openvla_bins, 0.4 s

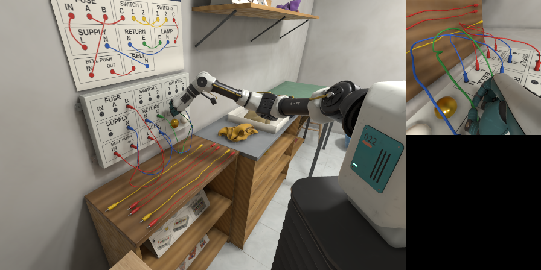R -138 -110 1016, -50 34 80, -53 61 -59, 0, tips 18 35 106, 19 53 108, 7 44 70, -10 40 62, -21 39 56. Base. Camera 1404, 0 -88 -47

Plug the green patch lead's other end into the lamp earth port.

123 127 133 128 128 128 0 128 128 128 128 128 128 128 128 126 128 129 126 128 128 127 128 128 128
